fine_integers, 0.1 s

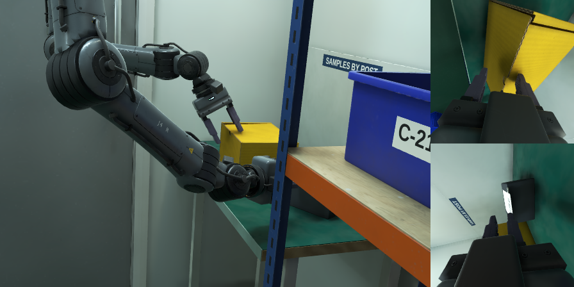R 524 -209 105, 90 41 -14, -11 -8 -99, 22. L 461 70 135, 46 -24 -85, 88 -3 48, 60. Base. Camera 23 -1136 467, 30 91 -27, 95 -30 7
52394,-20853,10478,-15129,9485,-8575,2241,46118,7032,13477,19292,17641,2489,5958,0,0,0

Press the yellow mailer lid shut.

52472,-20840,10446,-15020,9513,-8506,2241,46126,7040,13328,19310,17687,2436,5941,-2,-12,-2
